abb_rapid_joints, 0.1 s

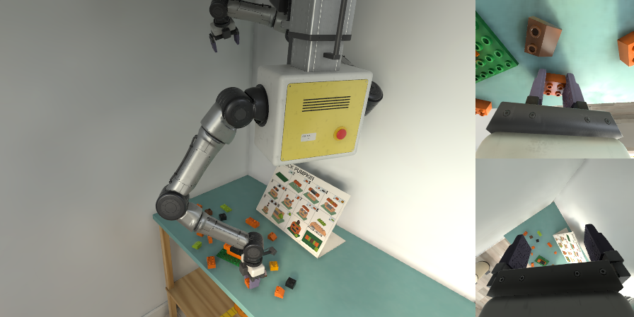R joints 125 -12 -94 55 93 -104 60, 548 118 806, 45 -27 -85, -2 -95 30, 94. L joints 5 38 -111 101 -9 -64 28, -49 184 17, 0 0 -100, -99 -13 0, 31. Torso joints 597. Base. Camera -818 513 947, 85 -29 -44, -31 -95 2
T_ROB_R: MoveAbsJ [125.3,-12.4,-94.4,55.3,93.0,-103.8,59.5], vmax, fine, tool0;
T_ROB_R: g_MoveTo 94.0;
T_ROB_L: MoveAbsJ [4.7,38.1,-110.9,100.9,-8.9,-63.6,27.7], vmax, fine, tool0;
T_ROB_L: g_MoveTo 31.1;
Set_torso [596.8];
Set_base [0.0,0.0,0.0];

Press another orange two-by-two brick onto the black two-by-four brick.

T_ROB_L: MoveAbsJ [5.0,38.8,-111.3,102.9,-9.0,-64.9,26.7], vmax, fine, tool0;
T_ROB_L: g_MoveTo 0.3;
Set_base [-0.1,-0.1,0.0];
